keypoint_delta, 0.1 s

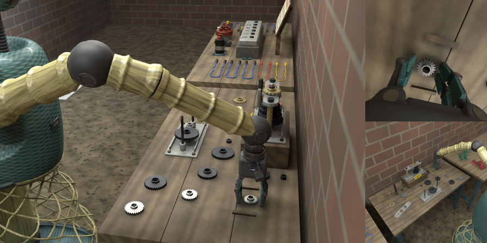R 190 765 1012, -1 100 1, -97 -1 23, 57. Base. Camera 784, -1 44 90, 100 3 0

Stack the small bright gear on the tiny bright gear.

R500499500464500508536501491
